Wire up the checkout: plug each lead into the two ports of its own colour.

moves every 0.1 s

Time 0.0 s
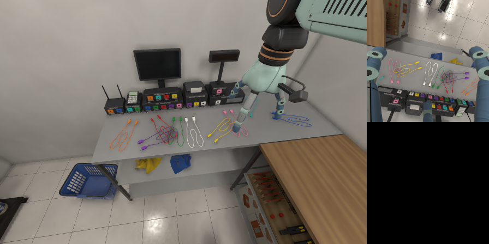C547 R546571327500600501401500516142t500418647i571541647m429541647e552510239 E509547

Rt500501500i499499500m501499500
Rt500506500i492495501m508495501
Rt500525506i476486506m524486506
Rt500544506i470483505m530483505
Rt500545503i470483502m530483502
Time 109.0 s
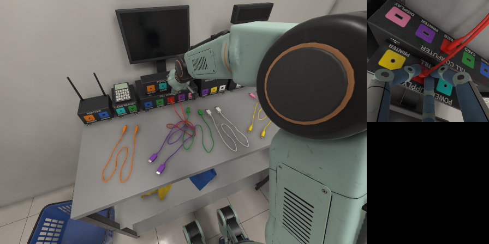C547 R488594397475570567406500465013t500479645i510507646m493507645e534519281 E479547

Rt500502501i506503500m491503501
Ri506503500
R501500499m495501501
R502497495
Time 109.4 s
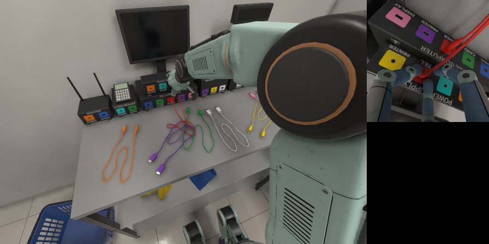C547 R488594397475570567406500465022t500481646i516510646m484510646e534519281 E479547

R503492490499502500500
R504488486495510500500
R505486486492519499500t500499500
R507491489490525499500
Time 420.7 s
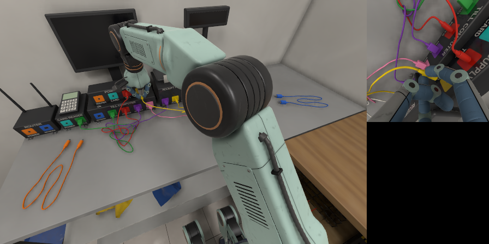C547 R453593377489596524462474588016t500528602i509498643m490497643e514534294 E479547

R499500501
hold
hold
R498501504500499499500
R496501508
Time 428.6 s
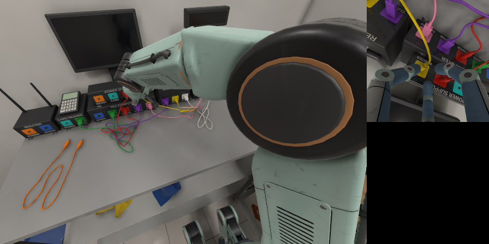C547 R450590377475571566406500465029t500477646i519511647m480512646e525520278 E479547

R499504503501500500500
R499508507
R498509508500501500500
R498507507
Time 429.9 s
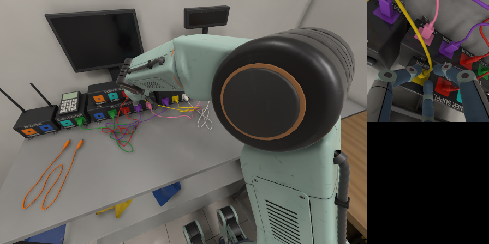C547 R449595381476570567406500465022t500481647i516509647m483510646e522522281 E479547

Rt500499500i495497500m503498500
Rt500499500i495497500m503498500
Ri495497500m503498500
Ri495497499m504498500
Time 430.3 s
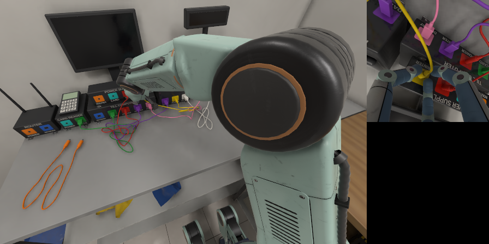C547 R449595381476570567406500465016t500480647i511506647m486508646e522522281 E479547

Ri495497500m504498500
Ri495497500m504498500
Ri497499500m504498500
Ri500500499m504497500
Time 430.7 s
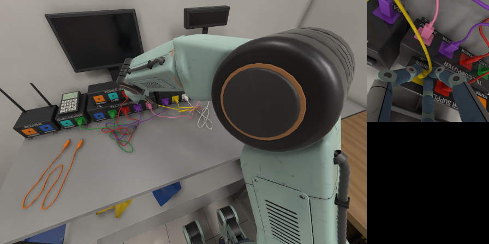C547 R449595381476570567406500465010t500480647i507504647m490506646e522522281 E479547

Rm504497500
Rm504497500
Rt500507498i491495496m507496496
Rt500518491i478487485m519489485
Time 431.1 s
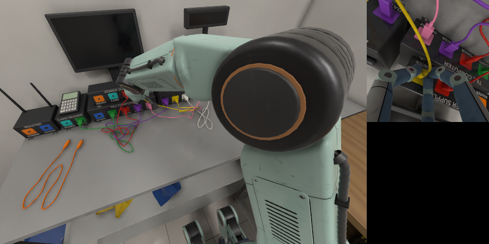C547 R449595381476570567406500465007t500481647i506504646m493504647e522522281 E479547

Rt500527484i468481472m529483472
Rt500529482i468481469m530482470
R500500500t500523487i474484477m525485478
Rt500520490i478486482m522487483
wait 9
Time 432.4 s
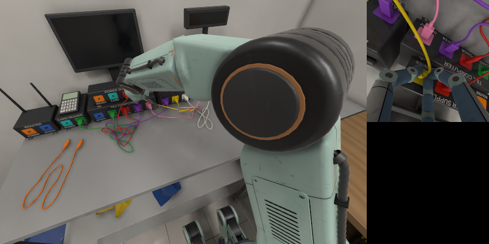C547 R449595381476570567406500465004t500482646i505503646m494504645e522522281 E479547

R500500501
R499499503
R498499505
R498499506t500523487i475484478m524485479
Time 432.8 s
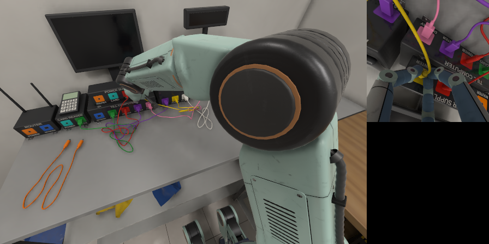C547 R449594382476570567406500466004t500482646i505503646m495504645e522523282 E479547

R497499506t500525485i472482474m527484475
R496500505t500528482i469481470m529482471
R497499504
R498498504t500527483
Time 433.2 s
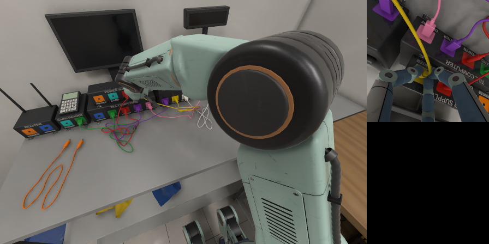C547 R448594383476571567406500466003t500483645i505503646m495504645e521523283 E479547

R500499505m529482472
hold
R500500505
R499501505
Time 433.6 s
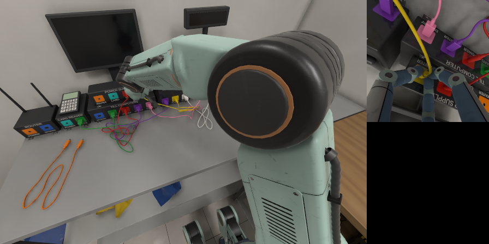C547 R449594383476571567406500466003t500483645i505503646m495504645e521523283 E479547

R497501505
R496500504
R496499505
R498498506
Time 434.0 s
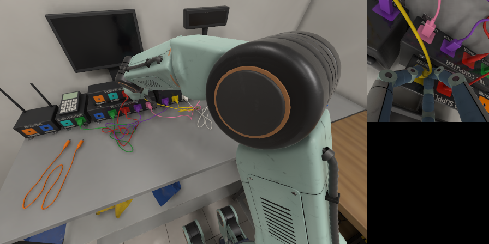C547 R448595383476571567406500466003t500483645i505503646m495504644e521524283 E479547

R499498506
R500499507
hold
R498499506t500526484i468481469
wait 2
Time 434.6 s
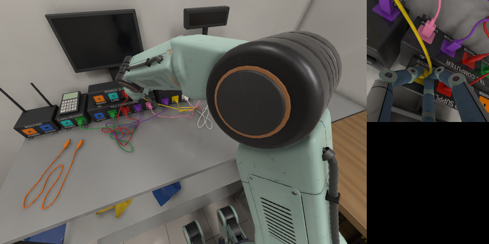C547 R448595383476571566406500466003t500483645i506503646m496504644e521524283 E479547

R498499504t500535473i459477450m537477454
R499499502t500538470i458476444m538476449
R500500500m539476448
R501500498i458475443
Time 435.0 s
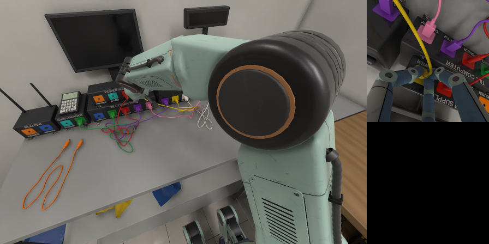C547 R449595383476570567406500466003t500484645i505503645m496505644e521523282 E479547

hold
Rt500535474i460476451m537477455
Rt500538470i458475444m539475448
hold
R500499498t500530479i464479460m533479463
Rt500511495i485491490m514491491
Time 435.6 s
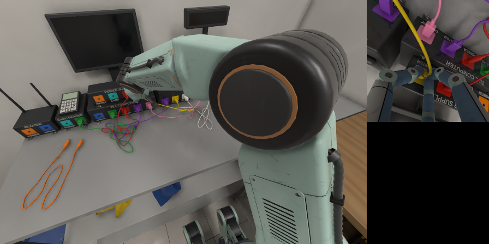C547 R449595382476570567406500465003t500484645i505503645m495504644e522523282 E479547

Rt500499500i501500500m500501500
Rt500497500i503501500m498502500
Rt500497499i503502499m497502499
Ri502501499
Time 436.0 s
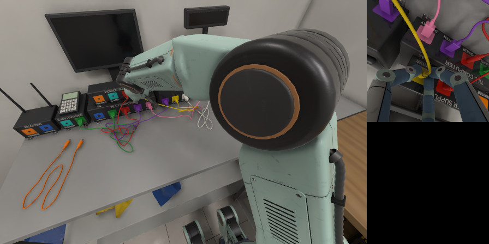C547 R449594382476570567406500465009t500480645i507504646m493506645e522523282 E479547

hold
Rt500499501i504502501m496502501
Rt500501501i508504501m493503501
Rt500502502i508504501m493503502
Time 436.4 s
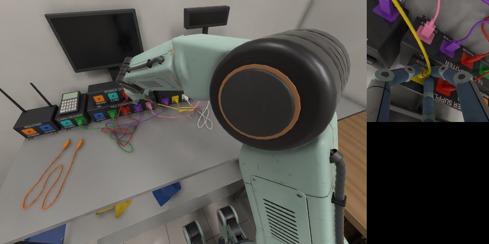C547 R449594382476570567406500465018t500479645i513507646m488509645e522523282 E479547

R501500499m494502501
R502497495t500501501m497501501
R503492491500501500500i501501500
R504487487496509500500
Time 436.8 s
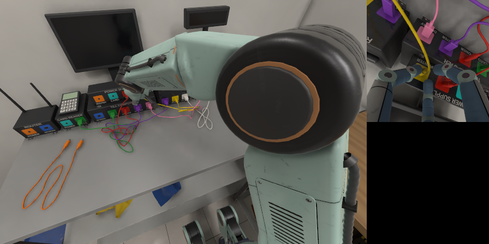C547 R450592379477571567405500467023t500480647i517510646m484510646e523522280 E479547

R504485486492519500500
R503489486489525501500m499500500
R503493487488528502500
R504496487487529503500
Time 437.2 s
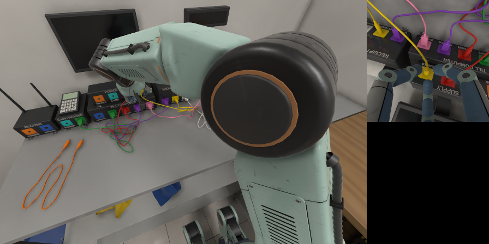C547 R452588373498581559400495505023t500480647i517510646m483510646e519523280 E479547

R504498486488529505500
R504500486489529506500
R505501487490529507500
R506502487490529508500
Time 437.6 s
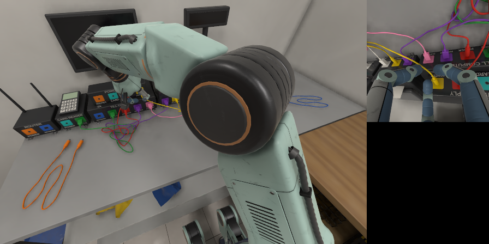C547 R455588366511590542413489547023t500480647i517510646m483510646e514527283 E479547

R506502487491528509500
R506503486493529511500
R505503486494529512500
R506502486495529512500
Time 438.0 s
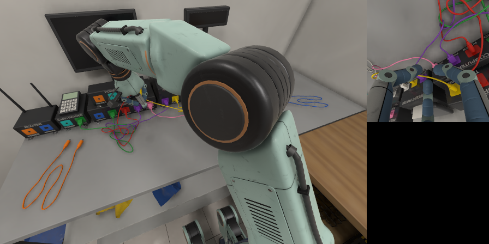C547 R457590360510596527443483580023t500480647i517510646m483510646e514528285 E479547

R506502486497528512500
R507502486498528512500
R507502486499527512500
R505502487500523510500
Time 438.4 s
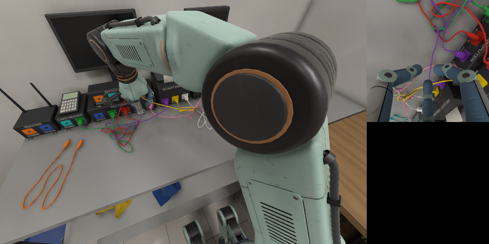C547 R459591354503597522483479596023t500480647i517510646m483510646e520523281 E479547

R505502487501518508500
R505502488501511505500
R504501490500505502500
R502501494500501501500
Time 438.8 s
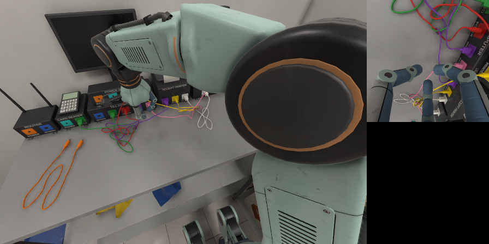C547 R461591349500597523499477597023t500480647i517510646m483510646e524520277 E479547

hold
hold
hold
Rt500522493i504502500m496502500
Rt500536478
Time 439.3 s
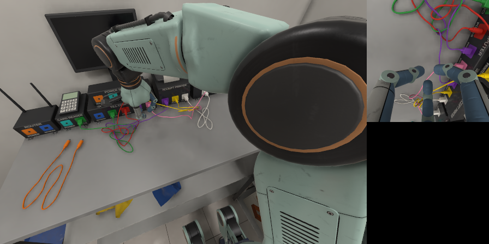C547 R461592349500597523498477597018t500492644i518511646m481511646e525519277 E479547

Rt500537468i504502500
Rt500529466
Rt500515477
hold
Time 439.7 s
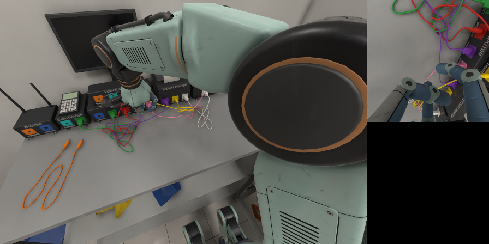C547 R461592349500597523498477597035t500528607i521512646m479512646e525519277 E479547

Rt500501493
hold
hold
Rt500500498 B500501500
B500503500
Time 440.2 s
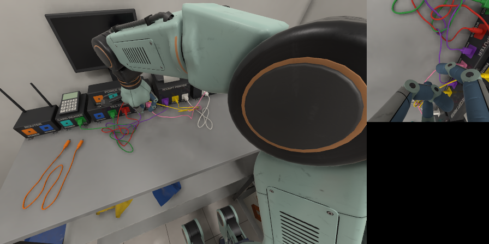C547 R461592349499597523498477597035t500528601i521512646m479512646e525519277 E479547

B500507500
B500511500
Rt500500501 B500514500
B500518500
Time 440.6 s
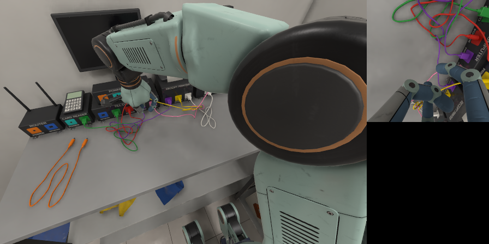C547 R461592349499597523498477597035t500528601i521512646m479512646e526519277 E479547

Rt500500501 B500521500
Rt500500501 B500524500
B500527500
B500529500
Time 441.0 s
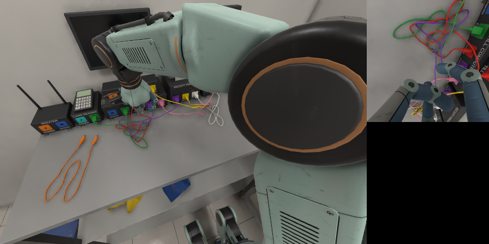C547 R461592349499597523498477597035t500528602i521512646m479512646e526519277 E479547

B500532500
B500534500
B500535500
B500537499
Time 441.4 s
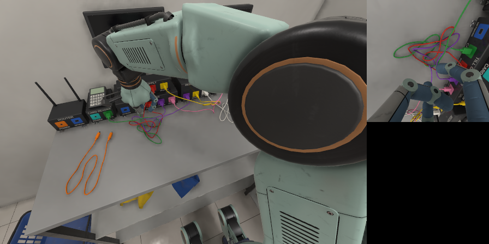C547 R461592349500597523498477597035t500528602i521512646m479512646e527519277 E479547

B500538499
B500538500
B500538500
B500539500
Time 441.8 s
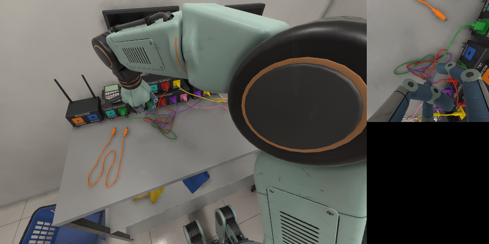C547 R461592349499597523498477597035t500528603i521512646m479512646e527519277 E479547

B500539500
B500538500
B500537500
B500535500
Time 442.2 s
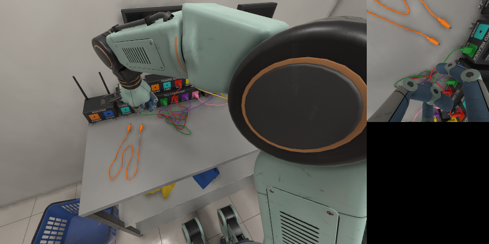C547 R461592349500597523498477597035t500528602i521512646m479512646e527519277 E479547

B500534500
B500532500
B500530500
B500527500
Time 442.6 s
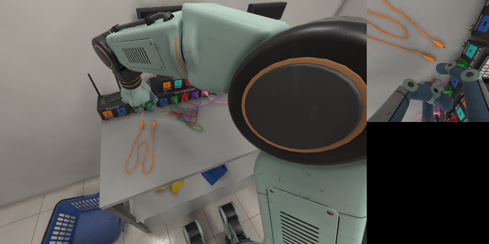C547 R461592349500597523498477597035t500528603i521512646m479512646e526519277 E479547

B500524500
B500521500
B500518500
B500514500
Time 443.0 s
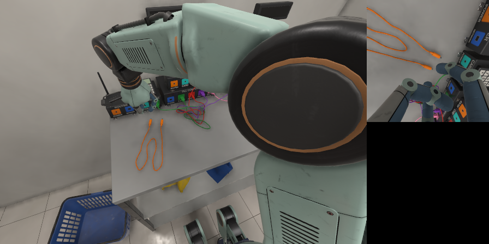C547 R461592349500597523498477597035t500528602i521512646m479512646e526519277 E479547

B500511500
B500507500
B500504500
hold
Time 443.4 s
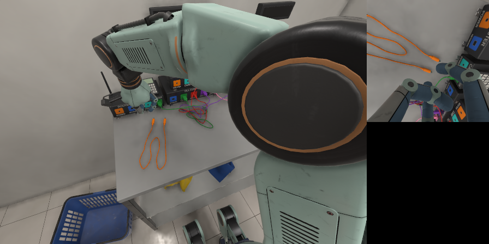C547 R461592349500597523498477597035t500528602i521512646m479512646e525519277 E479547

hold
R500501501
R501505504
R503512508
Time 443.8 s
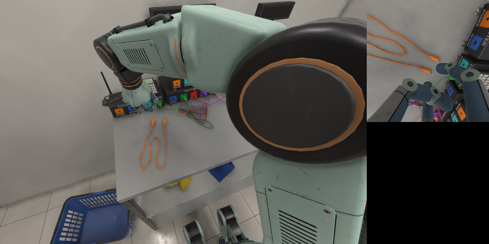C547 R461593350499597523498477597035t500528603i521512646m479512646e524520277 E479547

R506523516500501500500
R508531522
R508531523500501500500
R507527520500501500500
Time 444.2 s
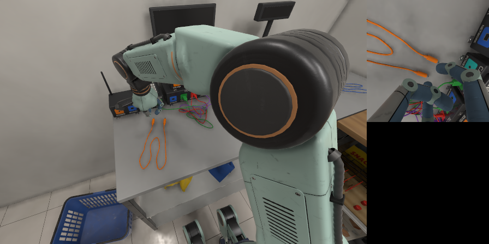C547 R465605359500597523500477597035t500528602i521512646m479512646e522523282 E479547

R505519514500501500500
R503512508
R501506503
hold
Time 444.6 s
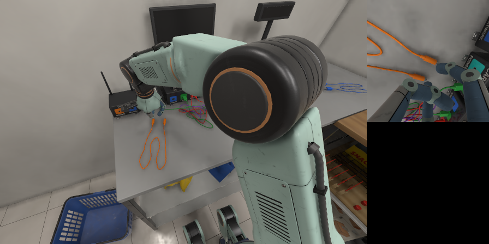C547 R466610362500597522500478597035t500528603i521512646m479512646e520525285 E479547

R500499500
hold
hold
hold
R499501500
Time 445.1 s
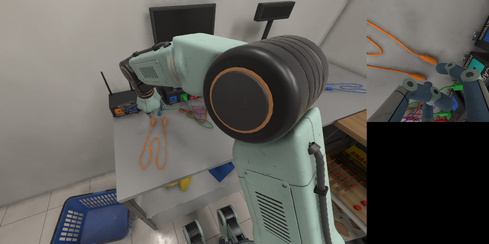C547 R466610362500597523500477597035t500528602i521512646m479512646e521525285 E479547

R498502499
R498504499
R498504498
R497504498
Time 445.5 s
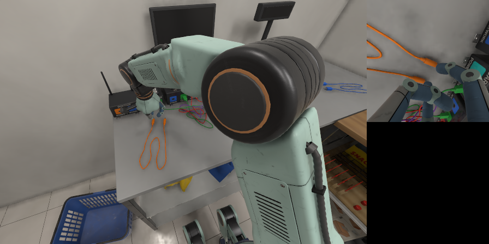C547 R465611361500597523500477597035t500528602i521512646m479512646e520526286 E479547

R497504498
R498504498
R498504498
R497504498
